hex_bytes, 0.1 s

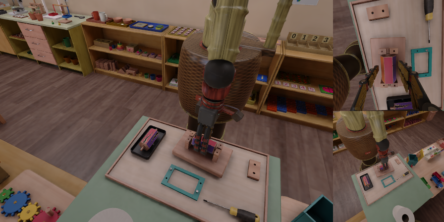R 137 521 438, 0 100 0, -52 0 -85, 63. Camera 1312, 0 65 76, 100 0 0

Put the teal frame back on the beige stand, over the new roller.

80180C78C800800800858
